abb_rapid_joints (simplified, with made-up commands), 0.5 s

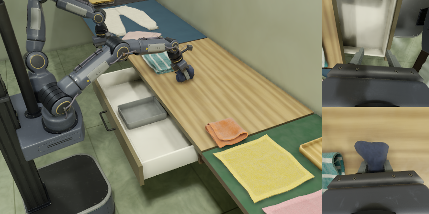R joints -14 71 -17 37 -10 52 15, 763 -120 157, 41 -2 -91, -6 -100 -1, 36. L joints 4 20 20 105 -25 63 -68, 424 166 248, 0 -7 -100, -100 8 0, 64. Torso joints 420. Base. Camera -71 -1370 1032, 38 71 -59, 87 -50 -4
T_ROB_R: MoveAbsJ [-14.3,71.2,-17.2,36.6,-9.9,52.1,15.4], v10, fine, tool0;
T_ROB_R: g_MoveTo 35.8;
T_ROB_L: MoveAbsJ [4.4,19.9,19.8,104.5,-24.9,63.2,-67.7], v10, fine, tool0;
T_ROB_L: g_MoveTo 63.9;
Set_torso [419.6];
Set_base [0.0,0.0,0.0];

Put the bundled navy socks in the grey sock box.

T_ROB_R: MoveAbsJ [-15.6,59.1,-13.5,52.0,-11.1,50.2,3.1], v150, fine, tool0;
T_ROB_R: g_MoveTo 35.2;
T_ROB_L: MoveAbsJ [6.6,31.9,16.7,86.1,-29.5,68.5,-76.0], v300, fine, tool0;
